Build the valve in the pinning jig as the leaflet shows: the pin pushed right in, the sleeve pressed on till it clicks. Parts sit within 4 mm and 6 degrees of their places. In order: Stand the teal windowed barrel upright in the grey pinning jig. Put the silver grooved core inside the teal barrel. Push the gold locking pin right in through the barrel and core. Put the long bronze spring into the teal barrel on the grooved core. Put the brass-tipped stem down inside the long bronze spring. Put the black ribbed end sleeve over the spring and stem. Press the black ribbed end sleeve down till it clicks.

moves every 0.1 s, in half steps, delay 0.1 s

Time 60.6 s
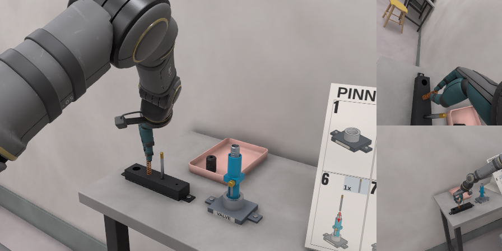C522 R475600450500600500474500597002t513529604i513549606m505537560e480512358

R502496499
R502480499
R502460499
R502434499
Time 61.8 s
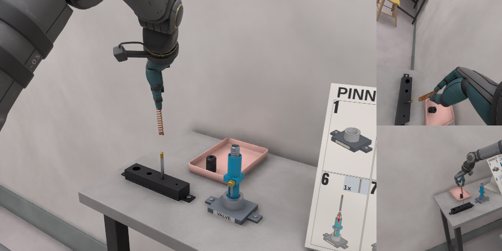C522 R484566445508599494484507598002t513528605i513548606m505536560e471496350

R623458426501498502500
R629468424506488508500
R629474424510482515500
R624484428511480517500
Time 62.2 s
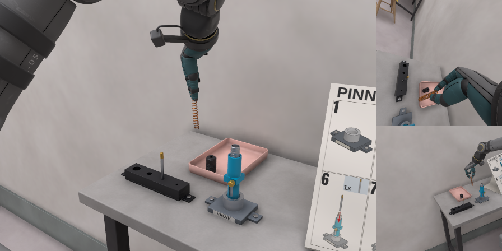C522 R503559433508600494484507598002t513528605i513548606m505536560e474494342

R612496432510482515500
R579514451509486511500
R543528473
R515526490
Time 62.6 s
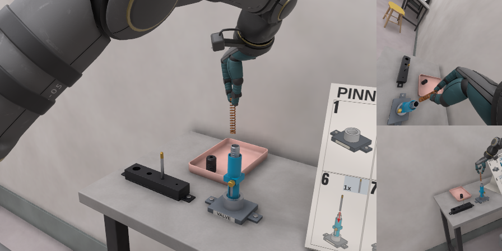C522 R519559424500600500474500597002t513528605i513548606m505536560e485500335

R504516499500500500500
hold
hold
hold
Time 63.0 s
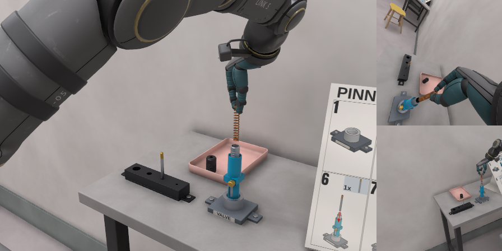C522 R520562423500600500474500596002t513528605i513548606m505536560e487502335

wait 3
R500506497503500500500
R499514496504500502500
R499522496
R500522497
R500516500
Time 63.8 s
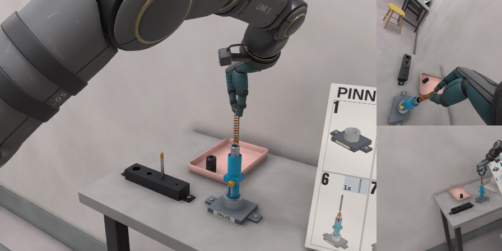C522 R520563423499600502474498597002t513528605i513548606m505536560e487502334

hold
R500504500
hold
hold
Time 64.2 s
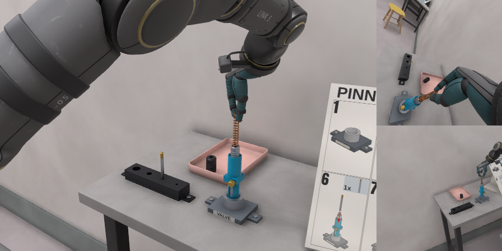C522 R520566423499600502474498596002t513528605i513548606m505536560e488503334

hold
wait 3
R500514500501500502500
R500532500
R500554500503500500500
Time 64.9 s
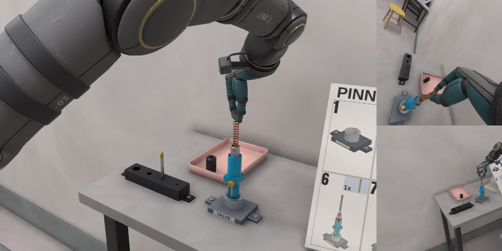C522 R520567423499600502474497596002t513528605i513548606m505536560e488503334

R502564499
R502562499
R502550499
R500532500
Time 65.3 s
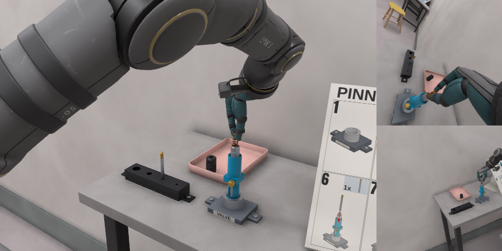C522 R520576423499600503474496596002t513528605i513548606m505536560e490506334

hold
hold
hold
hold
Ri500498499
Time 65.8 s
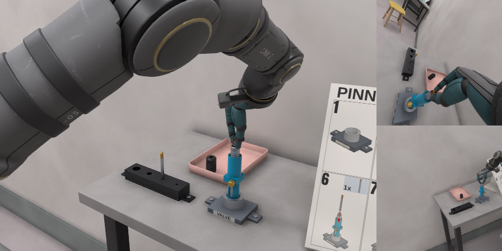C522 R520579423499600503474496596002t513528605i513548606m505536560e491508334

R500498500t500501500i500499500
R500496500t500499500i500501500
Rt500498500i500501500
R502494499t500498500i500502500
R502492499t500497500i499503500
R500482500t500495500i499507500m500500501
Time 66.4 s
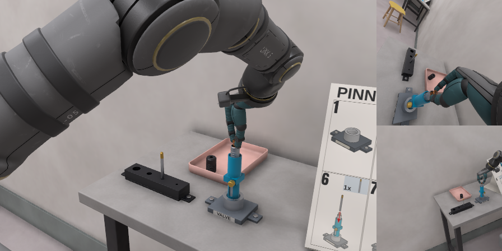C522 R520579423499600503474496596004t513526605i513550606m505537560e491508334

R495474504t500497500
R471478518500498500500i500504500m500500502
R442492534
R415514548497494500500
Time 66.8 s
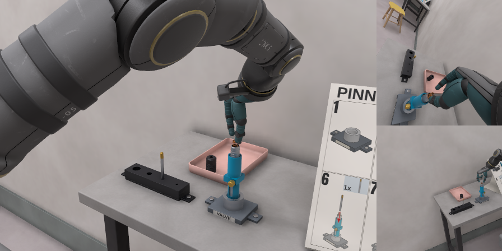C522 R519576423499600503474496596011t512523605i513556606m505537561e490506334

R399532556497494500500
R393544561497494500500
R389548564497494500500
R389548564497494500500
